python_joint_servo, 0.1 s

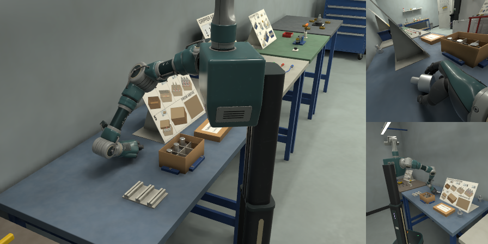R joints 61 40 -114 75 -113 105 54, 381 -398 24, 11 -74 -66, -98 -20 7, 64, tips 15 7 125, 24 86 126, 7 86 125, -10 41 66, -22 39 60. Torso joints 887. Base. Camera 266 1119 878, -8 -90 -43, -100 8 0
arm.servo_j([1.064, 0.696, -1.992, 1.317, -1.978, 1.838, 0.934])
arm.gripper.move(0.064)
arm.move_thumb(0.015, 0.007, 0.125)
arm.move_index(0.024, 0.086, 0.126)
arm.move_middle(0.007, 0.086, 0.125)
arm.move_ring(-0.010, 0.041, 0.066)
arm.move_little(-0.022, 0.039, 0.060)
torso.move(0.887)
base.move(0.000, 0.000, 0.000)

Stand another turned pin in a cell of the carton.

arm.servo_j([1.083, 0.742, -1.970, 1.357, -1.951, 1.805, 0.869])
arm.move_thumb(0.015, 0.007, 0.124)
arm.move_index(0.024, 0.087, 0.126)
arm.move_ring(-0.010, 0.040, 0.065)
